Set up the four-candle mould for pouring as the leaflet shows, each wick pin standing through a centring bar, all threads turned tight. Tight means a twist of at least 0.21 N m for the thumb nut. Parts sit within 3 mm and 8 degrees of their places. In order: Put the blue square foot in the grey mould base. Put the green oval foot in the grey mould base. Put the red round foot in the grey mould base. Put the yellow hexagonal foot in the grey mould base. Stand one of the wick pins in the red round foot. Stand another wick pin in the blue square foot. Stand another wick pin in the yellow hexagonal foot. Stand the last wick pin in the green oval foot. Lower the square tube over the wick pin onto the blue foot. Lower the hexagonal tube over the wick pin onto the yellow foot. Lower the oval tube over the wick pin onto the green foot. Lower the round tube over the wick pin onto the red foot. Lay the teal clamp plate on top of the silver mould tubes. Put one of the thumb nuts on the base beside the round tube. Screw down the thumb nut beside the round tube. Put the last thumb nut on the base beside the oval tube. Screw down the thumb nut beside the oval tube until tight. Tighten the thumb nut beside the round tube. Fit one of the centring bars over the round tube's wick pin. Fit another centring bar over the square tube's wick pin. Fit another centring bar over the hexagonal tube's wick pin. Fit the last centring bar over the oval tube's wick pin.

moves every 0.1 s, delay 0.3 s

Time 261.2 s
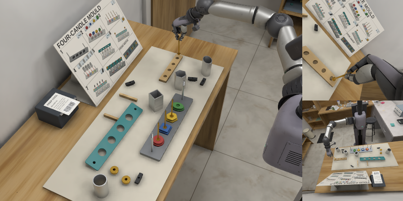C547 R527733562500600500410500544000t513530605i514544606m506537560r492534553e614687516

R497480441
R496479435
R496480433
R496480433
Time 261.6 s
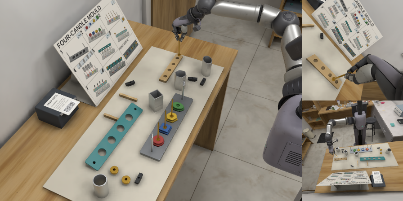C547 R527727550500600500410500544000t514530605i514544606m506537560r492534553e617685515

R496480434e500487495
R496480434e496485494
R496481434e493483493
R496488436e490482492
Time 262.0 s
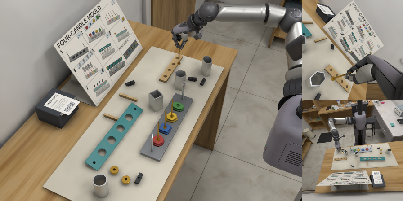C547 R525720528500600501410500544000t514530605i514544606m506537560r492534553e621681514

R496498440e488484493
R497515447
R497531454
R498542462
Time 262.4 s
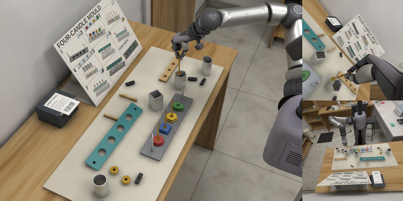C547 R524714506500600501410500544000t514530605i514544606m506537560r492534553e619675511

R498546470
R499541480t499504499i500501499
R500532488
R500519495
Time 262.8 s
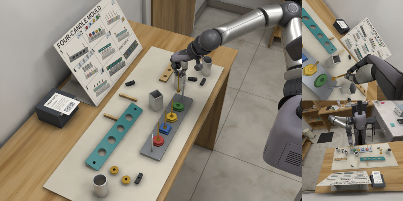C547 R523725490500600501410500544000t514530605i514544606m506537560r492534553e614671510

hold
hold
hold
R500499499
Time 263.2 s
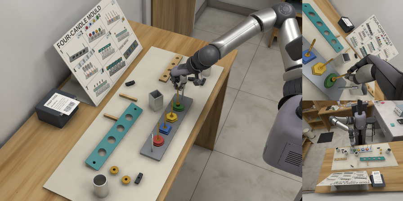C547 R522735487500600500410500544000t513530605i514544606m506537560r492534553e609672510

hold
hold
R500500499
hold
